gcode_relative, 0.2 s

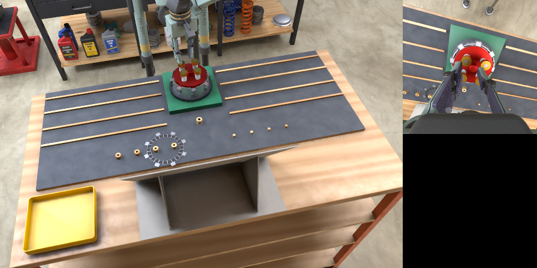R 521 -8 176, 0 0 -100, -23 97 0, 31. Base. Camera 1438 -110 926, -60 10 -79, 20 98 -3

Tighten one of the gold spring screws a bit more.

G91 G1 X-3.5 Y-4.4 Z0.6 A0.0 B-0.1 C21.8 S30.8
